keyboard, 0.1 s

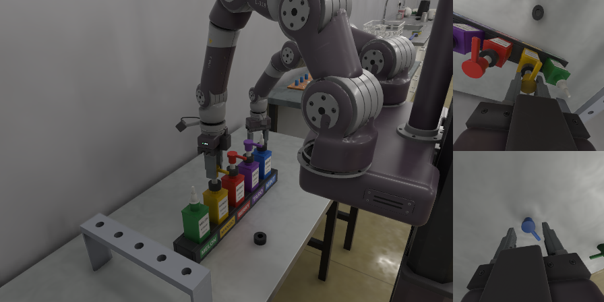R 116 632 1264, 0 100 0, 95 0 32, 56. L -48 477 794, -1 100 0, -39 -1 -92, 30. Base. Camera 688, -1 46 89, 100 3 0

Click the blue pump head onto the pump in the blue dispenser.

R> f9 L> r4 x30
